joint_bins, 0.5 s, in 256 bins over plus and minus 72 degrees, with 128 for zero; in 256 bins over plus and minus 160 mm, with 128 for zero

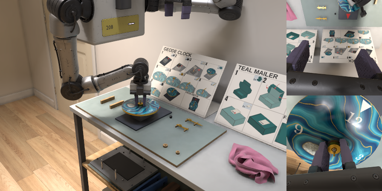R joints -16 -3 -51 121 -16 -112 93, 173 34 100, 0 0 -100, 75 66 0, 25. L joints 82 35 -49 144 -65 113 12, 275 144 502, 1 -5 -100, -98 18 -2, 94. Torso joints 584. Base. Camera 1006 -779 670, -64 64 -42, 70 71 1

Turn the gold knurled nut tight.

122 122 134 128 120 131 150 1 128 128 128 128 128 128 128 255 128 128 128 128
